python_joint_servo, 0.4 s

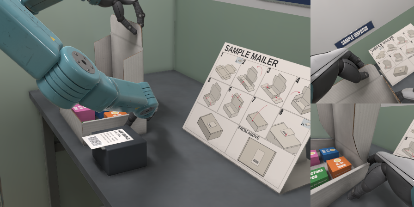R joints 38 32 -57 64 100 -24 -21, 531 -138 44, -5 55 -83, 95 29 13, 94, tips 15 -8 124, 21 102 125, 4 101 126. L joints 62 5 -62 90 13 -68 62, 573 -89 316, 29 -30 -91, -92 18 -35, 0, tips 15 -38 124, 22 -52 125, 5 -52 124. Torso joints 371. Base. Camera -106 -1061 533, 57 74 -36, 79 -61 0
right.servo_j([0.670, 0.553, -1.002, 1.110, 1.752, -0.423, -0.360])
right.gripper.move(0.094)
right.move_thumb(0.015, -0.008, 0.124)
right.move_index(0.021, 0.102, 0.125)
right.move_middle(0.004, 0.101, 0.126)
left.servo_j([1.083, 0.095, -1.080, 1.576, 0.231, -1.187, 1.078])
left.gripper.move(0.000)
left.move_thumb(0.015, -0.038, 0.124)
left.move_index(0.022, -0.052, 0.125)
left.move_middle(0.005, -0.052, 0.124)
torso.move(0.371)
base.move(0.000, 0.000, 0.000)

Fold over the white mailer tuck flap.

right.servo_j([0.670, 0.553, -1.003, 1.110, 1.751, -0.422, -0.360])
right.gripper.move(0.092)
right.move_index(0.022, 0.099, 0.125)
left.servo_j([0.996, 0.125, -1.115, 1.622, -0.034, -1.052, 1.167])
left.move_thumb(0.018, -0.063, 0.112)
left.move_index(0.019, -0.034, 0.116)
left.move_middle(0.005, -0.046, 0.121)
